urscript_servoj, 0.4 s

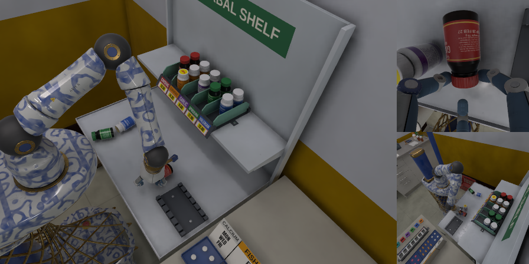R joints -3 57 -40 124 77 51 24, 366 -115 782, 0 31 -95, -52 -81 -27, 48, tips 0 -26 146, 28 16 148, -32 18 146. Torso joints 569. Base. Camera 142 -658 1728, 42 50 -76, 81 -59 5
servoj([-0.0546, 0.9963, -0.6975, 2.1576, 1.3360, 0.8916, 0.4249])
rq_move(169)
set_thumb([0.000, -0.026, 0.146])
set_index([0.028, 0.016, 0.148])
set_middle([-0.032, 0.018, 0.146])
set_torso([0.569])
set_base([0.000, 0.000, 0.0000])

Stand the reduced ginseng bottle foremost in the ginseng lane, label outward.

servoj([-0.3045, 0.8684, -0.9377, 2.1780, 0.9764, 0.9562, 0.7688])
rq_move(196)
set_thumb([0.000, -0.023, 0.145])
set_index([0.025, 0.012, 0.147])
